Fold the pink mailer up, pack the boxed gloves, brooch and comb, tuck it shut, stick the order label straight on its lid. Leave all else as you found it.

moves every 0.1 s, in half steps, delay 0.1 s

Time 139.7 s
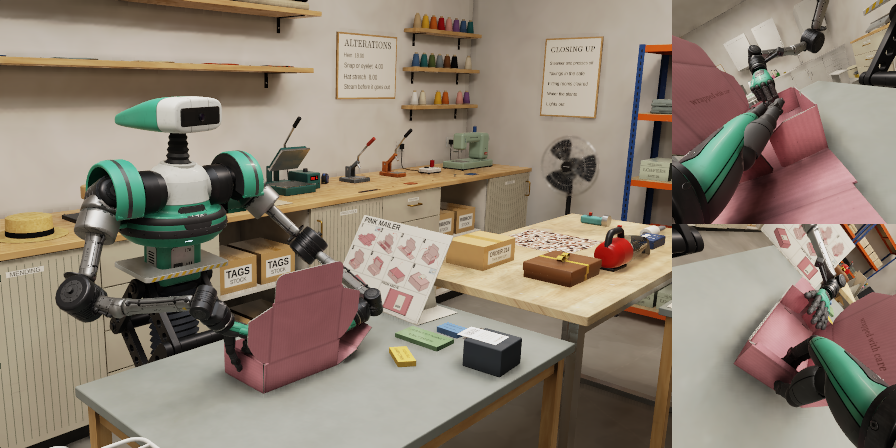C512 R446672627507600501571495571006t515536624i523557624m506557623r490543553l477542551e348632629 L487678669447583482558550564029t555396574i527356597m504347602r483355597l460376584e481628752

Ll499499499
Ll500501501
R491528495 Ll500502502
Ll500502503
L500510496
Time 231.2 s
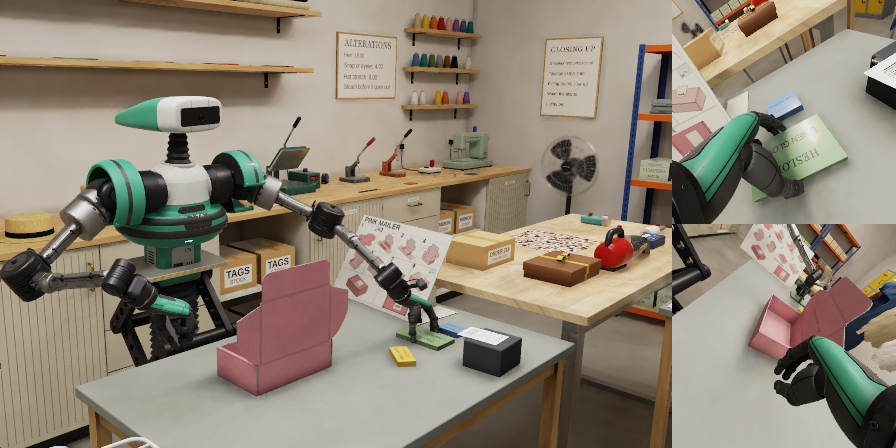C512 R412648603512599508581486557005t514536624i524557625m506556625r490541566l479539559e319617625 L567679699515598486431500428082t515500624i524403625m506403625r490460566l478461560e494607755

Lt501485501i500506501m500507500r500500497l501500497
Lt501481500i500509501m500509500
Lr500500497l501499497
Lr500500497
Li499509501m500509500l500500498
L500502502r500500497l500500498
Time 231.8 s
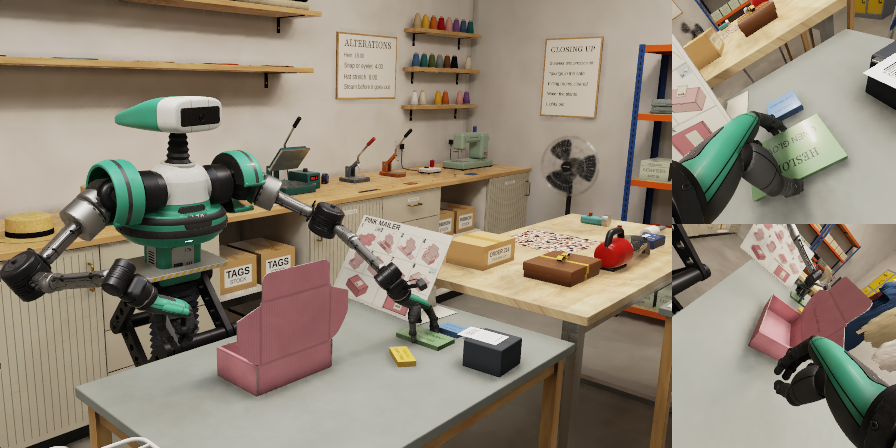C512 R412648603512599508581486557005t514536624i524557625m506556625r490541566l479539559e319617625 L567679699515598486431500428079t515498624i524404625m506404625r491460561l479460556e494607755

hold
Lr499500497l500499498
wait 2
L489458495t500482500r500499499l500499498
L479416488e515466529
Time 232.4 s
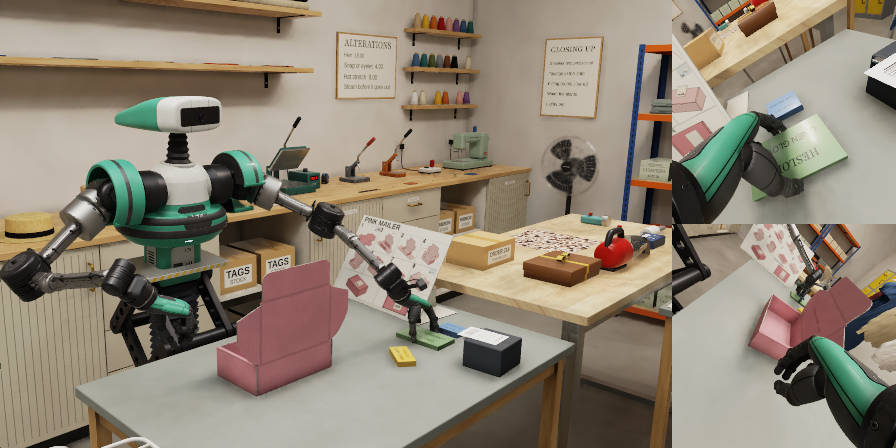C512 R412648603512599508581486557005t514536624i524557625m506556625r490541566l479539559e319617625 L567678699515598486431500428079t515498624i524404625m506404625r490460558l478459552e494607755

L466398483500504500500
L452410484500510502500r500498499
L430434486500518502500
L413458488500528502500
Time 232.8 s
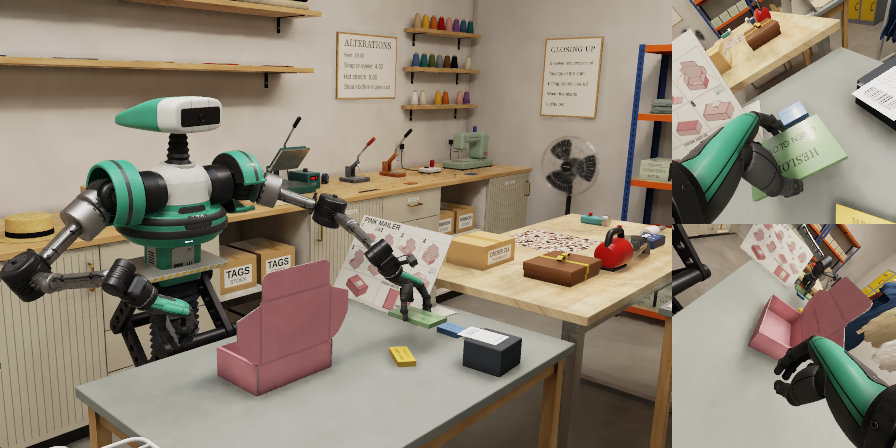C512 R412648603512599508581486557005t514536624i524557625m506556625r490541566l479539559e319617624 L559659696515598485428500431079t515498624i523404625m506404625r490458557l478459551e497601762

L397480491500538502500
L391486494498542502500
L385492494498542502500e491482555
L385492492500542502500
